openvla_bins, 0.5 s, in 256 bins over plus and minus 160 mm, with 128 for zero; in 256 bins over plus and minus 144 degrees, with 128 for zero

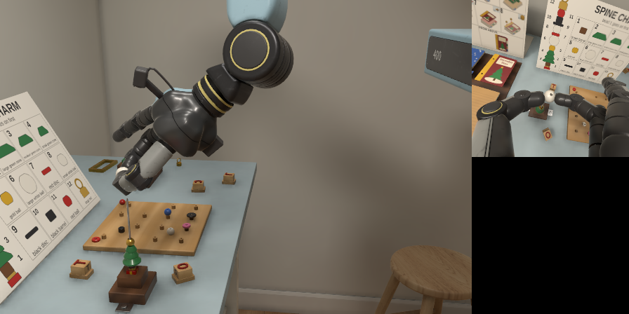R -174 28 734, -75 60 28, -3 -46 89, 15, tips 0 -22 158, 30 102 172, 0 17 160, -30 102 172. Base. Camera 1261, 0 -95 -31

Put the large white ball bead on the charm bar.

121 141 120 128 128 128 1 128 128 128 128 125 129 128 128 128 128 126 129 128 128 128
